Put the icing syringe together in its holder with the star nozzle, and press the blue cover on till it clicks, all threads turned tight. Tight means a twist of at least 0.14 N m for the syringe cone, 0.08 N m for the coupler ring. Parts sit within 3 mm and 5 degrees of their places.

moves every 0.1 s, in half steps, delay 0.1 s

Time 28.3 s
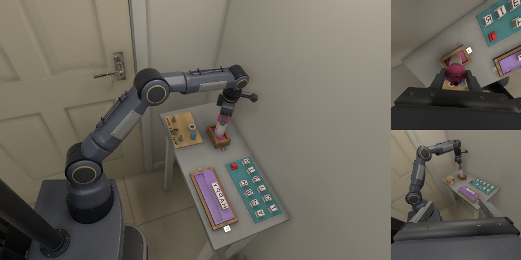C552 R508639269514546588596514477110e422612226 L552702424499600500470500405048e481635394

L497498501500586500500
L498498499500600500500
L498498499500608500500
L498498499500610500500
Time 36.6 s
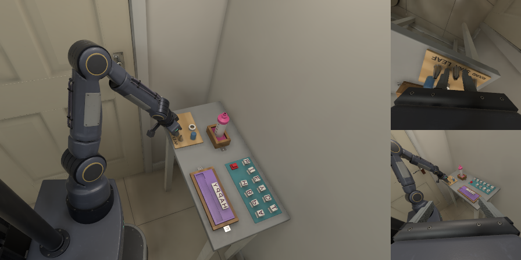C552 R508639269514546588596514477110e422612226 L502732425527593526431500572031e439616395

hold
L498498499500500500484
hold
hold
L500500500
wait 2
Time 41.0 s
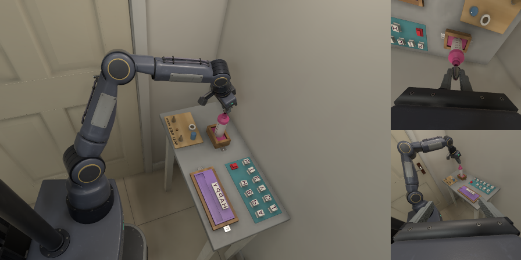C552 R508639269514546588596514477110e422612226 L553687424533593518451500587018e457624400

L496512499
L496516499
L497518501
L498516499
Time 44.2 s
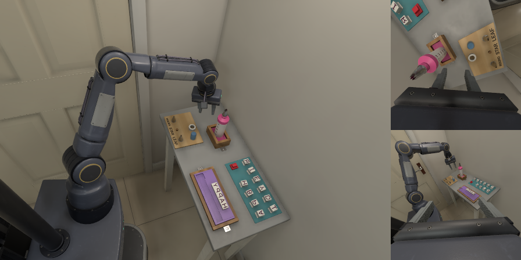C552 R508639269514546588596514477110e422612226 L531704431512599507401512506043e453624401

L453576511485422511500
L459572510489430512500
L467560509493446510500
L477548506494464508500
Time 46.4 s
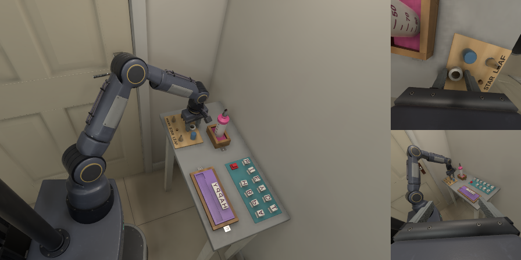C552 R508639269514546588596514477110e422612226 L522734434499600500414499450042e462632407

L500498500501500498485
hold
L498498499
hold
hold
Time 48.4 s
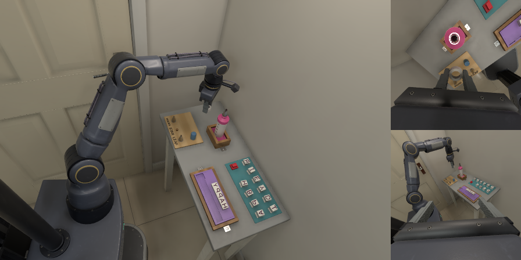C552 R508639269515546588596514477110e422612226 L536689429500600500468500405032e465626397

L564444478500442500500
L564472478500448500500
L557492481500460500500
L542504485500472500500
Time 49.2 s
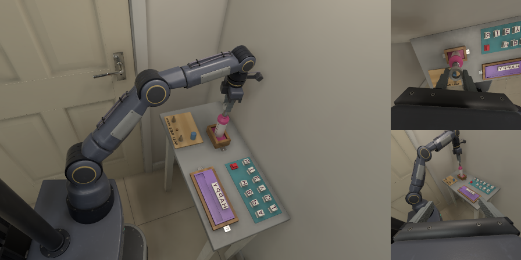C552 R508639269514546588596514477110e421612226 L552683424500600500511500401032e481635393

hold
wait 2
L498504499
L498514499
L498526499
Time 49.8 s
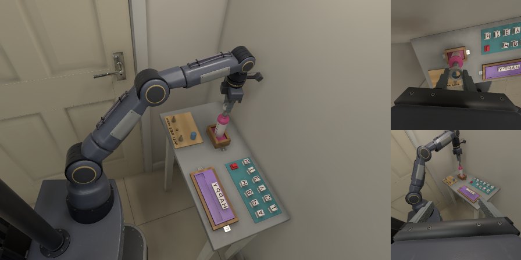C552 R508639269514546588596514477110e422612226 L552684424500600500511500401032e481635393

L497534501
L497536501
L499534502
L498526499
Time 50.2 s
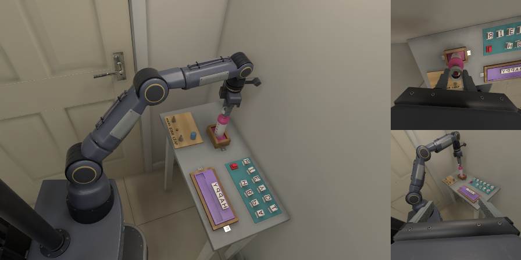C552 R508639269514546588596514477110e422612226 L552691424500600500511500401032e480635394

L498518499
L498508499
L498504499
hold
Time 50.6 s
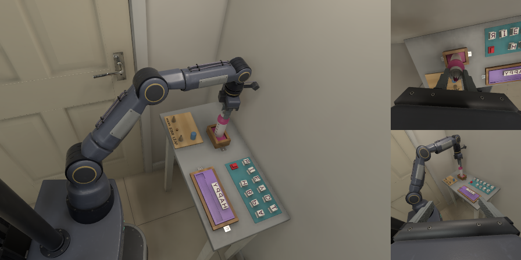C552 R508639269514546588596514477110e422612226 L552695424500600500511500401032e480635394

L498500499
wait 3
L498500499500530500500
L498500499500562500500
L497500501500590500500e496506517
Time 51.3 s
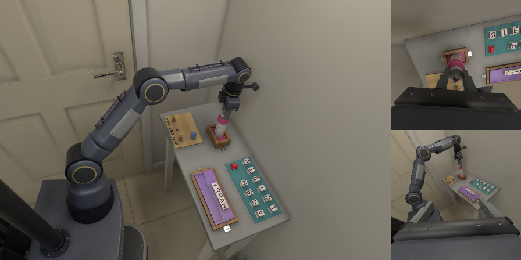C552 R508639269514546588596514477110e422612226 L552695424500600500498500400032e480635394

L497500501500608500500
L497500501500616500500
L498500499500616500500
L498500499500618500500
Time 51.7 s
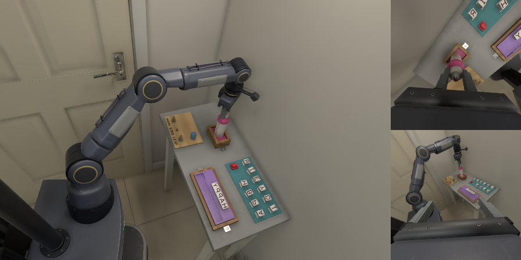C552 R508639269514546588596514477110e422612226 L552695424500600500431500427032e478636397

L498500499500618500500
L498500499500616500500
L498500499500618500500
L498500499500614500500e496510517
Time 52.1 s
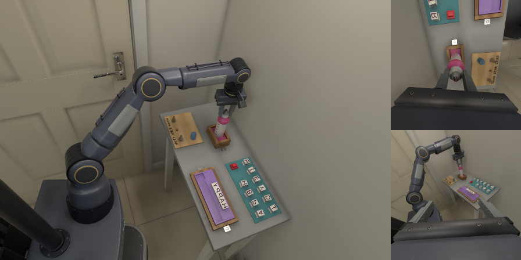C552 R508639269514546588596514477110e422612226 L552695424500600500400500502032e478637399

L498500499500616500500
L497500501500618500500
L497500501500616500500
L498500499500616500500
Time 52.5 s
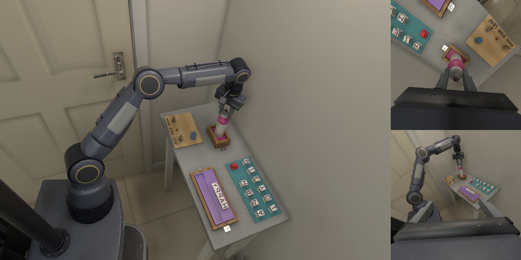C552 R508639269514546588596514477110e422612226 L552695424500600500433500574032e477639402

L500500500500616500500
L498500499500616500500
L498500499500614500500
L498500499500614500500e497512515
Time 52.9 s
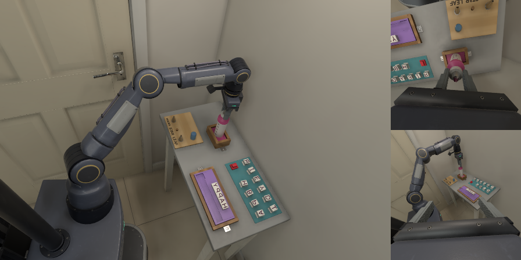C552 R508639269514546588596514477110e422612226 L552695424500600500508500600032e476640404

L500500500500618500500
L497500501500616500500
L498500499500616500500
L498500499500616500500
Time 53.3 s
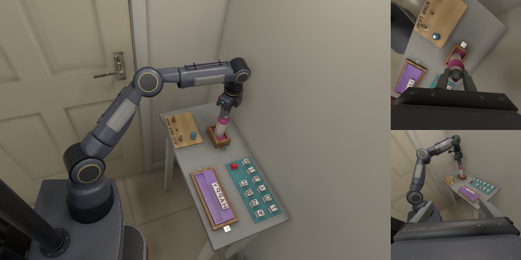C552 R508639269514546588596514477110e422612226 L552695424500600500578500562032e476642406

L500500500500616500500
L498500499500618500500
L498500499501618498500e496512512
L498500499499616497500
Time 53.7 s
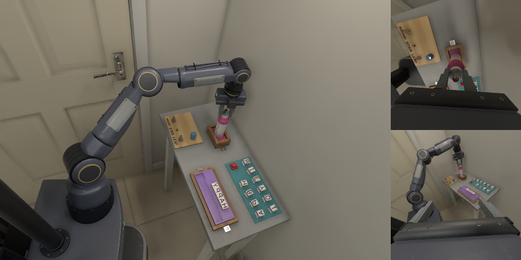C552 R508639269514546588596514477110e422612226 L552695424499600500599501485032e476644408

L497498501500614500500
L498498499500600500500
L498498499500582500510
L498498499500548500509
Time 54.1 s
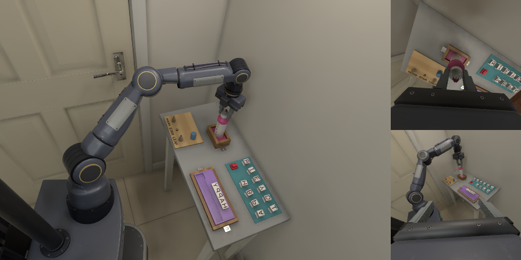C552 R508639269514546588596514477110e422612226 L552695424500600500562500422032e476645409

hold
hold
hold
hold
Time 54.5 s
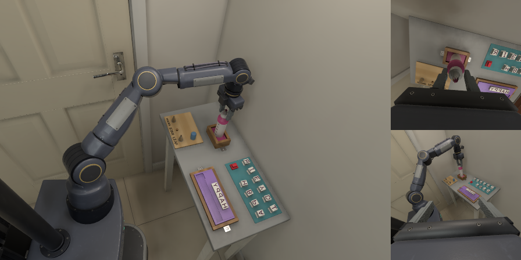C552 R508639269514546588596514477110e422612226 L552695424500600500550500414041e476646409

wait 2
L497498501500472500500
L497498501500440500500
L498498499500412500500
L498498499501396498500e499494497
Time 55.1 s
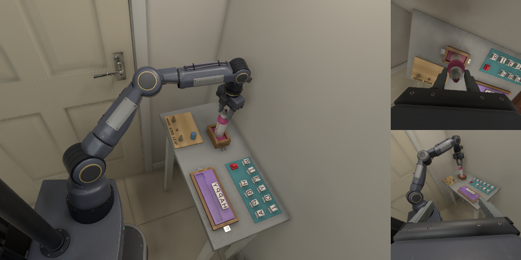C552 R508639269514546588596514477110e422612226 L552695424499600500571500430041e476645408

L498498499501386498500
L498498499500386500500
L498498499500386500500
L498498499500386500500
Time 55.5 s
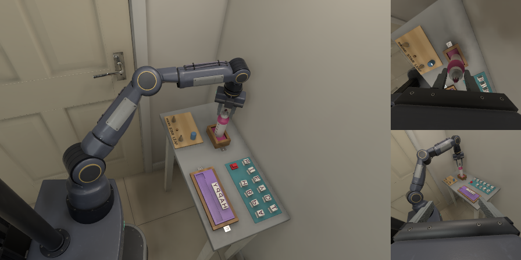C552 R508639269514546588596514477110e422612226 L552695424500600500600500501041e476643407

L498498499500386500500
L498498499500386500500
L498498499500386500500e501496496
L498498499501386498500
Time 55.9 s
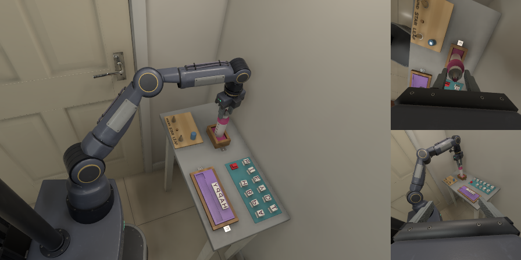C552 R508639269514546588596514477110e422612226 L552695424500600500569500572041e476641405

L498498499500384500500
L497498498500386500500
L498498499500388500500
L497498501500384500500
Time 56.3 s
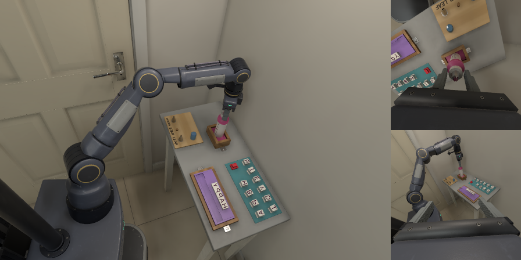C552 R508639269514546588596514477110e422612226 L552695424500600500496500600041e477639403

L498498499500384500500
L497498501500384500500e502498494
L498498499501386498500
L497498501501386498500
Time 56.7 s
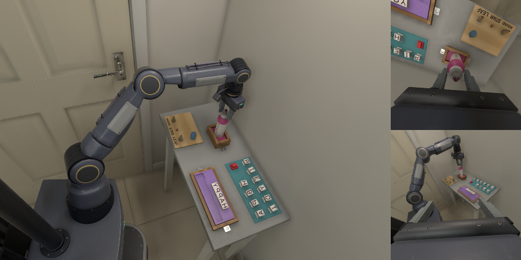C552 R508639269514546588596514477110e422612226 L552695424500600500425500566041e477638401

L497498498500388500500
L498498499500388500500
L498498499500402500500
L498498499500420500500
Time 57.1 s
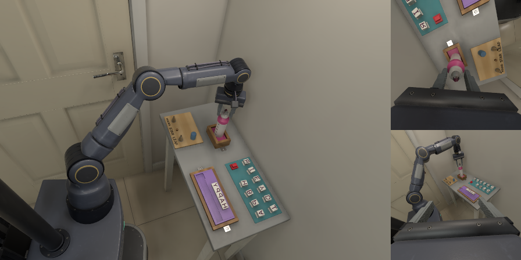C552 R508639269514546588596514477110e422612226 L552695424500600500400500494041e478637399

L498498499500452500500
hold
hold
L497498501501500498487
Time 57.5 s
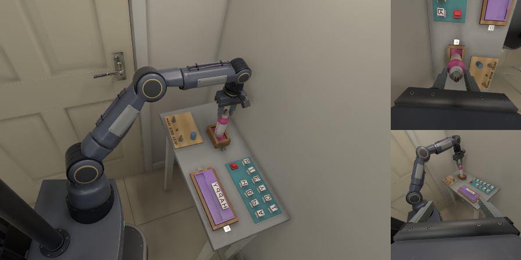C552 R508639269514546588596514477110e422612226 L552695424499600500406499466041e478637398

hold
hold
hold
hold
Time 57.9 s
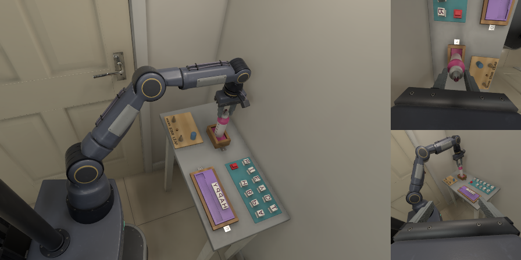C552 R508639269514546588596514477110e422612226 L552695424500600501406500466033e478636398

hold
L498498499500500500495
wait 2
L498500499498530499500
L498500499498562499500
L498500499500588500500
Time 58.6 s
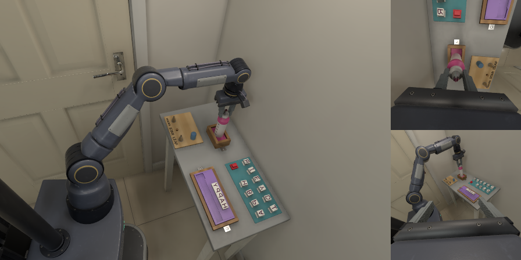C552 R508639269514546588596514477110e422612226 L552695424500600500402500478032e478637399

L498500499500604500500e497512515
L498500499500612500500
L497500501500612500500
L498500499500614500500
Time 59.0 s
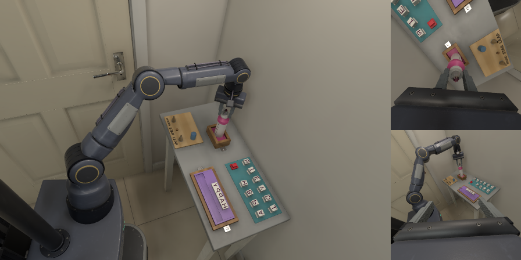C552 R508639269514546588596514477110e422612226 L552695424500600500413500549032e477638401

L498500499502612501500
L498500499502614501500
L497500501500616500500
L497500501500616500500e497510515
